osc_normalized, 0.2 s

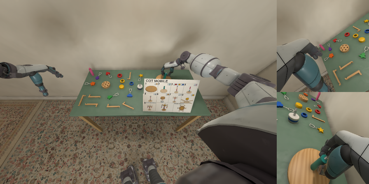R 723 -544 100, 0 0 -100, 72 69 0, 24, tips 21 38 153, 33 85 154, 9 80 154. L 660 332 358, 1 0 -100, -92 39 0, 119, tips 22 14 152, 30 -130 154, 6 -130 154. Base. Head -20 54. Camera 146 -25 775, 55 -20 -81, -34 -94 0

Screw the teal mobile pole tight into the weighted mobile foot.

[0.007, 0.005, -0.003, 0.002, 0.001, 0.477, 0.76, 0.007, 0.044, -0.013, 0.000, -0.023, -0.003, 0.000, -0.025, -0.009, 0.000, 0.000, 0.000, 0.000, 0.000, 0.000, -1.00, 0.000, 0.000, 0.000, 0.000, 0.000, 0.000, 0.000, 0.000, 0.000, 0.000, 0.000, 0.000, 0.000, 0.000]
